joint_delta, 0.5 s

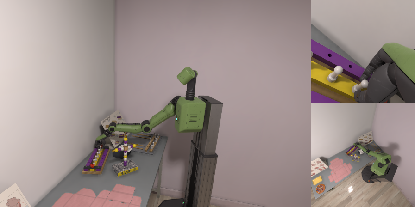R joints 43 9 49 -57 10, 708 -268 66, -1 -1 -100, 97 -25 -1, 9, tips 15 30 124, 15 64 125, 7 44 69, -10 40 63. Torso joints 736. Base. Camera 568 1261 895, -20 -94 -26, -98 19 6

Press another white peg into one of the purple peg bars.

R500500524476504501t500500501i500500500m499500505r500500502 B500500500
